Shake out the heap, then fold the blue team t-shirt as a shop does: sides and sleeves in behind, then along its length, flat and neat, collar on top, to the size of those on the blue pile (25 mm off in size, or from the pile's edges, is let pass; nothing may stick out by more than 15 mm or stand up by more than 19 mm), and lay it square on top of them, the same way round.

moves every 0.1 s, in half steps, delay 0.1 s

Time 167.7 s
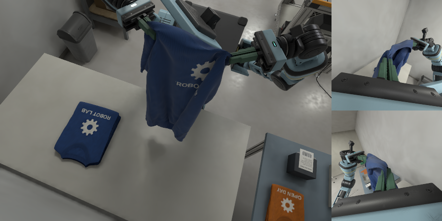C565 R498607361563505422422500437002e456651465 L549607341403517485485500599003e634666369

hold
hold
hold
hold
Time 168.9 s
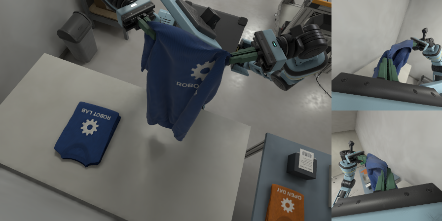C565 R498607361563505422422500437002e456651465 L549607341403517485485500599003e634666369

hold
hold
hold
hold
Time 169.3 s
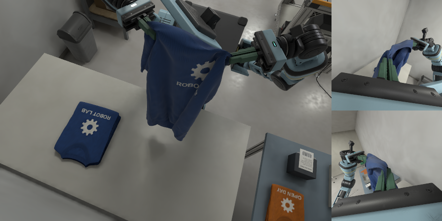C565 R498607361563505422422500437002e456651465 L549607341403517485485500599003e634666369

hold
hold
B505502500
B516507500
B531513500
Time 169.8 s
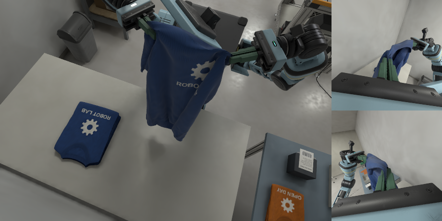C565 R498607361563504422422500437002e456651465 L549607341403517485485500599003e634666368

B543517500
B549520500
L499502492 B548520500
B542518500
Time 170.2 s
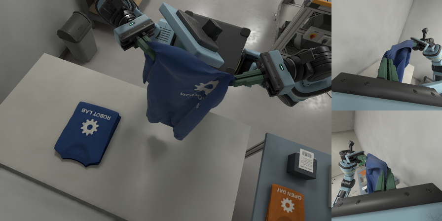C565 R498608339563505422422500437002e457651447 L549608319403517485485499599003e634666351

B531512500
B515506500
hold
hold
